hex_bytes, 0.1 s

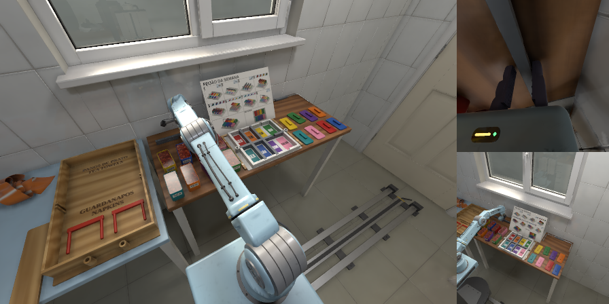R -253 639 767, -8 99 13, -45 -16 88, 26. Base. Camera 660, 0 72 69, 100 0 0

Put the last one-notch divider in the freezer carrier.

800800800800800800FF9800800800
